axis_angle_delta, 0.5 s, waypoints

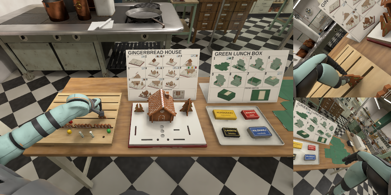R 395 -384 1277, -1 0 -100, 91 -42 -1, 81, tips 13 -10 103, 18 89 104, 3 90 105. L 411 424 933, 6 3 -100, -93 -35 -7, 0, tips 13 -31 104, 14 -45 105, 5 -37 60. Base. Camera 84 31 1487, 65 27 -71, 37 -93 -1

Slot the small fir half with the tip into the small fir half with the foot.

right position: 0.0 0.0 0.0; thumb: 0.0 0.0 0.0
left position: 0.1 0.0 2.1; gripper: 0.0; thumb: 0.1 -0.7 -0.2; index: 0.1 0.5 -0.2; middle: 0.0 0.0 -0.5
base: 0.0 0.0 0.0
